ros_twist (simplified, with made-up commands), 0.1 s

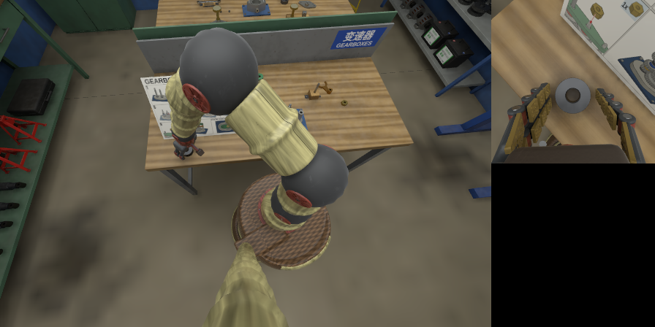R 504 239 33, 30 15 -94, 46 -89 0, 74. Camera 25 168 841, 32 -17 -93, -47 -88 0

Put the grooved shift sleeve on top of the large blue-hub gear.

twist: {linear: {x: 0.000, y: 0.000, z: 0.000}, angular: {x: 0.00, y: 0.00, z: 0.00}}
gripper: {position: 0.034}
